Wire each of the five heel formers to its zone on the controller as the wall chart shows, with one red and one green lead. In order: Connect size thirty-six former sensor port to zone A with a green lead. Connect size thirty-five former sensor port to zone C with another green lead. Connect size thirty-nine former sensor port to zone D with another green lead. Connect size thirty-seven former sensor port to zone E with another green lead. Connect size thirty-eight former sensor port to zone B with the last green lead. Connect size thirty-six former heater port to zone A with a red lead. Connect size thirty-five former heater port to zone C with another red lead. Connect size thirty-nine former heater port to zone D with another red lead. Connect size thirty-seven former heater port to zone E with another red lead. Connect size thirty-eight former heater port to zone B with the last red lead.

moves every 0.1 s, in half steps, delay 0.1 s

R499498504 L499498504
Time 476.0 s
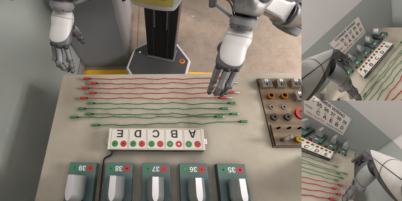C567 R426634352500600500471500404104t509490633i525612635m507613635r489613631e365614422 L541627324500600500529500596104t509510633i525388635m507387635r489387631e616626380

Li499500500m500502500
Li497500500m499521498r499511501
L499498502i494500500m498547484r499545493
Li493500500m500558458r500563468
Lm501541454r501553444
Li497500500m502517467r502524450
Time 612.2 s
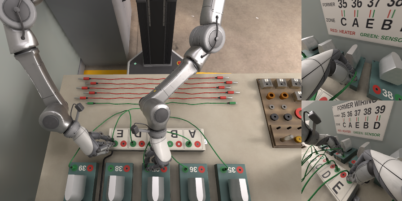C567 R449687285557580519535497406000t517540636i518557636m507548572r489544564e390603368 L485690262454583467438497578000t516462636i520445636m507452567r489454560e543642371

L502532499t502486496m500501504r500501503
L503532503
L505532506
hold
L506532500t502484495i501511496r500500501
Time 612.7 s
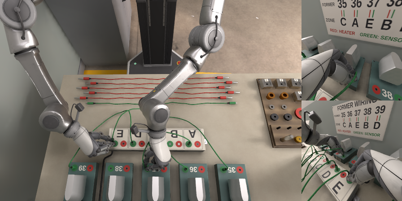C567 R449687285557580519535497406000t517540636i518557636m507548572r489544564e390602368 L485690262454582467438497578000t516462636i519445636m507453571r489455563e543642371

Lt502483495i501512496r499500500
Lt502486496i500508497
hold
Lt502484496i501508497m500500501r501500501
Lt502483496i501509497
L506534502t502481495i501510496r501500500
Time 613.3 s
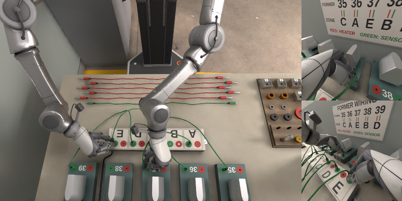C567 R449687285557580519535497406000t517540636i518557636m507548572r489544564e390602368 L485690262454582467438497578000t516464636i519447635m507453572r489455564e543642371

L508536502t503483496i501507497
L508538500
L507540498
L505540497i501508497r500500501
L502538499
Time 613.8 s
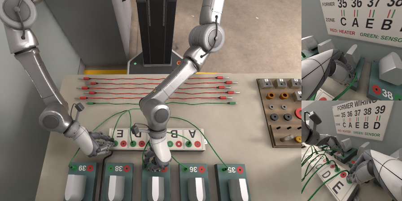C567 R449687285557580519535497406000t517540636i518557636m507548572r489544564e390603368 L485690262454582467438497579000t516464636i519447635m507453572r489455563e542642371

L504538501
L505538504
hold
L506538500
hold
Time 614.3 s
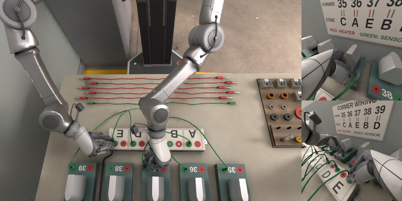C567 R449687285557580519535497406000t517540636i518557636m507548572r489544564e390603368 L485690262454582467438497579000t516464636i519447635m507453572r489455564e542642371

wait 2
L504518501t502484496i500507498m500500501r500501501
L503500503t501491497i499499500m500500504r500501503
L502498501t500500498i498491500m500500506r500501505
L499500502t499504498i498488500m500500506r500501506
L499498502t499505498i498488499m500500504
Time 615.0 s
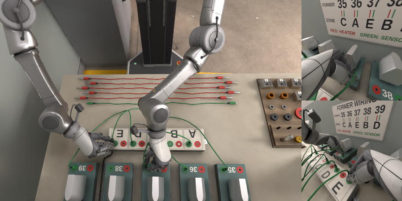C567 R449688285557580519535498406000t517539636i518557636m507548572r489544564e389602368 L485689262455583468438497578000t516462635i518441635m507453577r489456568e543642371

Lt499505499i499491499
Lt500502500i500497500
L502498499i500500501
hold
hold
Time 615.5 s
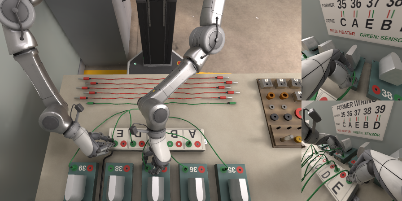C567 R449687285557580519535498406000t517539636i518557636m507548572r489544564e389602368 L485689262455583468438497578009t516467634i517431636m507453580r489457571e543642371

hold
hold
hold
L502502501
hold
L500502500
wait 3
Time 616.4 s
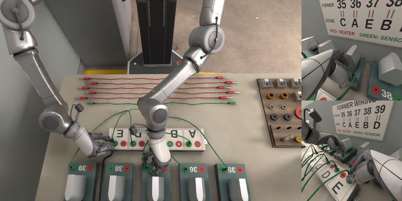C567 R449687285557580519535498406000t517540636i518557636m507548572r489544564e389602368 L485689262455583468438497578009t516467634i517432636m507453580r489457571e543642371

L504502501t500497500i500504500
L506502502t501495500i501506500
Li501506500
Lt501496500i501506500
Lt500496500i500506500
Li500506500
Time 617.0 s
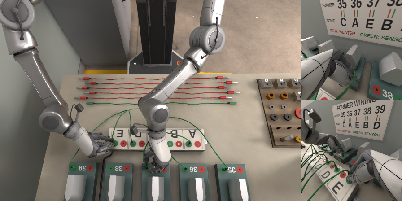C567 R449687285557580519535498406000t517540636i518557636m507548572r489544564e389602368 L485689262455583468438497578000t516462634i518439636m507453580r489457571e543642371

L502502499t500497499i500505498
L506506495t501491497i502511496m500500498r500500498
L505510497m500500496r500500497
L504512499t501491498r500500497
L504518501t501491498m500500497r500500497
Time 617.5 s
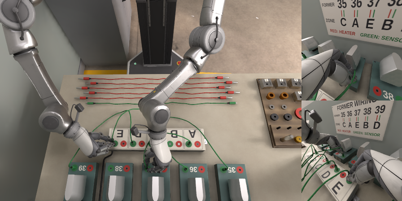C567 R449687285557580519535498406000t517540636i518557636m507548572r489544564e389602368 L486690261455583467438497578000t517461634i518442636m507453577r489457569e543642371

L502522501t501491498m500500497r500499497
L504526501
L504528501
hold
hold
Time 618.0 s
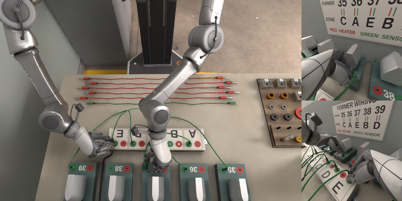C567 R449687285557580519535497406000t517540636i518557636m507548572r489544564e389602368 L486691262455583467438497578000t517461634i518442636m507453574r489456566e542642371

R505516506t501511496m500500501r500501501 L504518499t501492498r500500499
R505512504t501507497i501494498m500500503r500500503 L504514499t500495498i500504498m500500501r500500501
R505510504t500499498i500503499m500499506r500499505 L504510501t500501499i499496499m500500504r500501504
R503506503t499494499i499510499m500500506r500499506 L502508501500500500500t499505500i498490500m500500506r500501506
R503500505500502500500t499494500i499511499m500500505 L504504501t499506500i499490500m500500502
R499492502t499494500i499511499r500500503 L505494504i499492500m500500502
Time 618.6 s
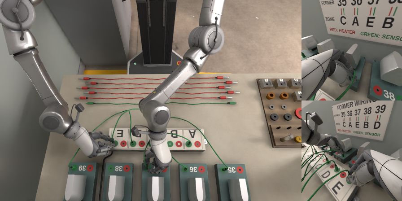C567 R449688285556580519535498406003t516536634i517563635m507547578r489543570e388602368 L486692261455583468438497578005t516465634i517436635m507453579r490457570e543643371

R490470499i499504500r500500501 L513466512t500502500i500497500m500500502e524496495
R481450501t500499500i500500501 L523446521
R475438507498500506500t500501500 L535438529501502496500t500499500i500501500
R475438516499502512500 L543440533503504490500t500499500i500501500
R479450521496504522500 L548448537506508481500
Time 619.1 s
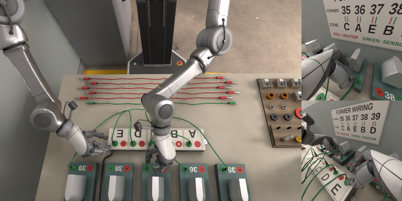C567 R444678285554582518534498406009t516533634i517568636m507547580r489544571e382589370 L491681265456584468438498579009t516467634i517432635m507453581r489457571e555644372

R488462528496504530500 L551456540510512472500
R491466533497506532500 L554458543511512468500e548478485
R491464537496506534500 L558458546512512466500
R490468541494506534500 L563462549512512466500
R489474545494506534500 L566468552511514468500
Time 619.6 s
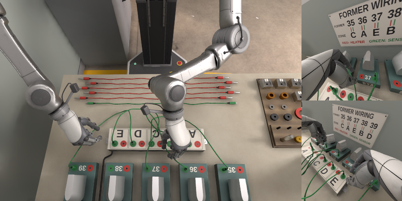C567 R439668292530595512528503404008t516533634i517568636m507547580r489544571e381566373 L507669277478595478447507585009t516467634i517432635m507453581r489457571e569641370

R487482546496506534500 L567478555513514468500
R487488544496506534500 L567486555514512467500
R488496540496506534500 L564494552512512466500e548482501
R490504537496506534500e546460484 L560502546512512466500
R491510539496506534500e534484485 L561512547514512467500
